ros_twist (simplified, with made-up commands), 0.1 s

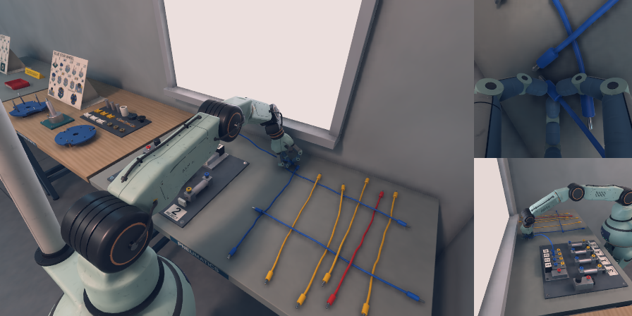R 723 -66 9, 18 -43 -89, -35 81 -46, 14, tips 0 -16 133, 13 6 132, -13 7 133. Base. Camera -120 -369 693, 65 46 -60, 57 -82 -1

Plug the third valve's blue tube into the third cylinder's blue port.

twist: {linear: {x: 0.000, y: 0.000, z: 0.000}, angular: {x: 0.00, y: 0.00, z: 0.00}}
gripper: {position: 0.000}
thumb: {thumb_x: 0.000, thumb_y: 0.018, thumb_z: -0.009}
index: {index_x: -0.011, index_y: -0.010, index_z: -0.010}
middle: {middle_x: 0.010, middle_y: -0.014, middle_z: -0.011}
cmd_vel: {linear: {x: 0.000, y: 0.000}, angular: {z: 0.00}}
